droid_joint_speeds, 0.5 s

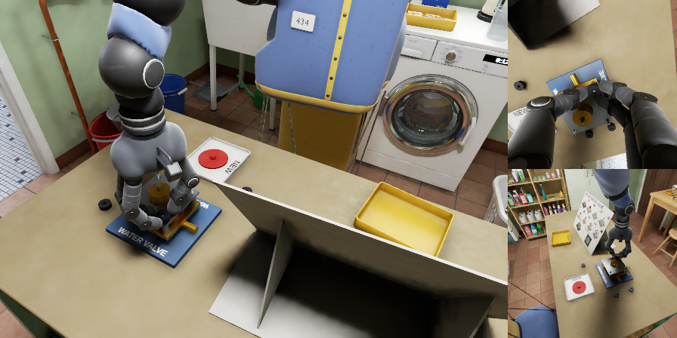R joints 135 16 -144 106 -43 32 -154, 767 -122 99, 0 0 -100, 83 -56 0, 16, tips 0 -20 176, 15 20 178, -15 18 177. Torso joints 581. Camera 1090 161 552, -71 -25 -66, -36 93 3

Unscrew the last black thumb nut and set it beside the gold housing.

[-0.29, 0.26, 0.55, -0.07, -0.64, -0.17, 1.39, 0.84, 0.000, -0.008, 0.002, 0.000, 0.003, 0.000, 0.000, 0.009, 0.002, 0.000]
